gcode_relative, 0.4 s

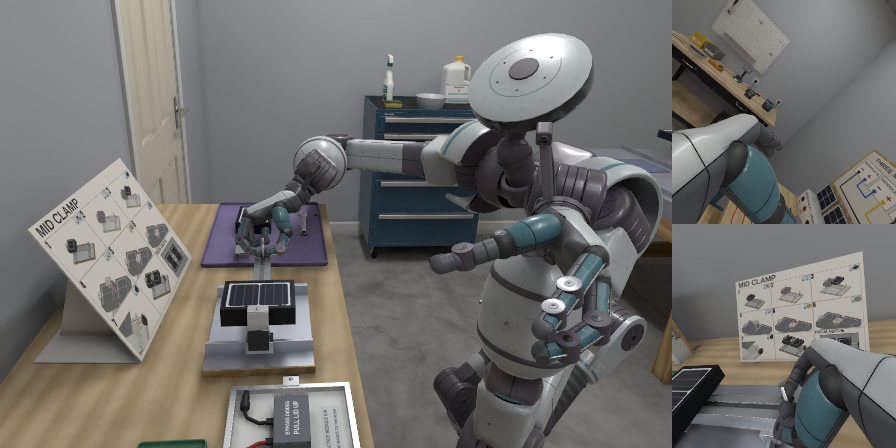R 696 -134 96, 24 64 -73, 93 -37 -2, 0, tips 24 45 133, 28 68 135, 9 56 79. L 637 525 365, 97 7 -24, 7 -100 -1, 119, tips 21 14 152, 30 -130 154, 6 -130 154. Base. Camera 941 859 612, -36 -85 -39, -93 38 3

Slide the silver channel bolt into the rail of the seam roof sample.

T1 G91 G1 X10.5 Y34.9 Z1.0
